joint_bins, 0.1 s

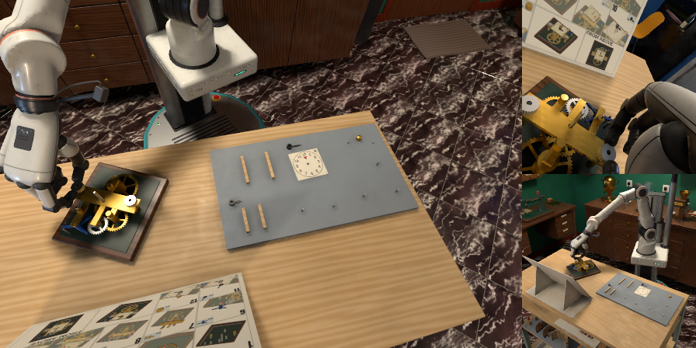R joints 56 9 115 12 23 -29, 422 -466 67, 1 0 -100, 67 -74 1, 7, tips 18 46 154, 28 84 157, 9 64 102, -14 59 90, -31 58 81. Torso joints 391. Base. Camera 870 -300 661, -38 30 -87, 55 83 5

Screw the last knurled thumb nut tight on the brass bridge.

128 128 128 128 128 128 0 129 128 128 128 128 128 128 128 128 128 128 128 128 128 128 128 128 128 128
